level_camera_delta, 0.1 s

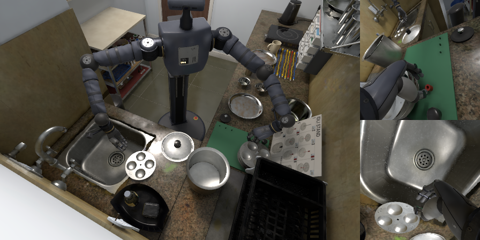R -333 979 490, 68 50 -54, -38 87 32, 18, tips 15 31 124, 21 64 125, 4 64 125, -13 64 122, -28 66 109. L 467 956 554, 0 100 0, 100 0 9, 34, tips 15 -22 124, 24 -71 125, 6 -72 125, -10 -40 66, -22 -39 60. Base. Camera 1028, 1 81 59, 100 -1 0

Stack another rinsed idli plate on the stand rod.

R511524486501500504499t500499500i500501500r500500500l500500500 L500501499500500500500t500500500r500500500l500500500 B500500500
